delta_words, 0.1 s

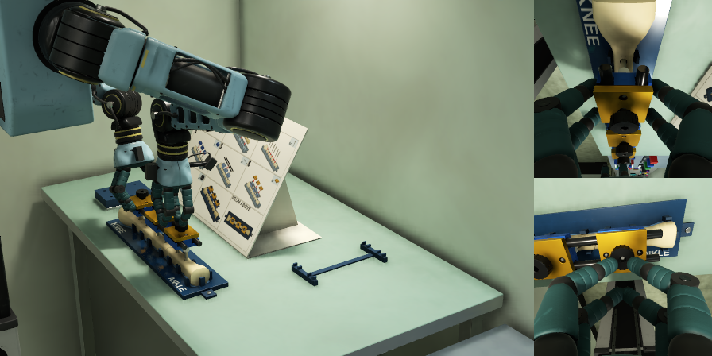R -193 675 1461, -6 100 -3, 45 0 -89, 9, tips 18 -13 130, 19 12 129, -19 5 128, -19 -6 128. L -278 710 1630, 18 94 -28, 85 -1 53, 47, tips 19 32 131, 19 -31 131, -19 -31 131, -19 32 131. Base. Camera 795, 0 37 93, 100 0 0

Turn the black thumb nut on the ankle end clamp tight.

R left 3 down 12 away 6 tipnear 1 cw 24 tipleft 1 close 9t501521489i500468481m500477484r500524484 L right 1 tipaway 0 close 15t500490498i500515497m500517497r500484497 B500500500
